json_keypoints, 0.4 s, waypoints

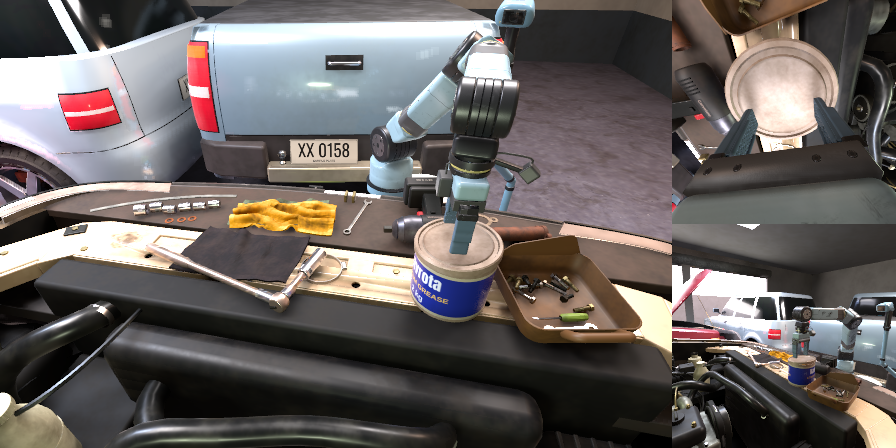R 577 642 159, 0 0 -100, 65 76 0, 80. Camera 1042 972 562, -44 -68 -59, -84 55 -1
{"arm": {"points": [576.6, 642.3, 279.3, 544.5, 604.1, 159.3, 609.0, 680.0, 159.2]}}

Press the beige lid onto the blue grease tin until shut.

{"arm": {"points": [582.7, 638.9, 262.8, 553.2, 598.6, 142.9, 612.3, 678.8, 142.8]}}
